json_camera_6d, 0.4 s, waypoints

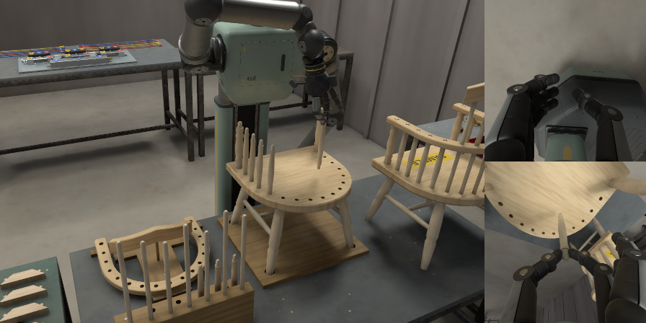R 253 -135 1305, 24 88 42, 50 -48 72, 6, tips 0 -13 145, 23 78 145, 0 11 147, -23 87 141. L 256 217 2194, -5 88 47, 33 46 -82, 20, tips 0 20 145, 23 -18 146, 0 -18 146, -23 -18 146. Base. Camera 1566, 3 -87 -48
{"right": {"position": [0.253, -0.135, 1.305], "rotation": [-0.836, -0.036, 0.548, 0.496, -0.480, 0.724], "gripper": 0.006, "thumb": [0.000, -0.013, 0.145], "index": [0.023, 0.078, 0.145], "middle": [0.000, 0.011, 0.147], "ring": [-0.023, 0.087, 0.141]}, "left": {"position": [0.256, 0.217, 2.194], "rotation": [0.943, -0.116, 0.311, 0.328, 0.463, -0.824], "gripper": 0.020, "thumb": [0.000, 0.020, 0.145], "index": [0.023, -0.018, 0.146], "middle": [0.000, -0.018, 0.146], "ring": [-0.023, -0.018, 0.146]}, "base": [0.000, 0.000, 0.000]}

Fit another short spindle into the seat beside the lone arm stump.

{"right": {"position": [0.336, -0.197, 1.423], "rotation": [-0.892, 0.019, 0.453, 0.381, -0.509, 0.772], "gripper": 0.000, "thumb": [0.000, -0.004, 0.142], "index": [0.023, 0.078, 0.145], "middle": [0.000, -0.002, 0.141], "ring": [-0.023, 0.087, 0.141]}, "left": {"position": [0.257, 0.217, 2.195], "rotation": [0.944, -0.117, 0.310, 0.328, 0.463, -0.824], "gripper": 0.020, "thumb": [0.000, 0.020, 0.145], "index": [0.023, -0.019, 0.147], "middle": [0.000, -0.019, 0.147], "ring": [-0.023, -0.019, 0.147]}, "base": [0.000, 0.000, 0.000]}
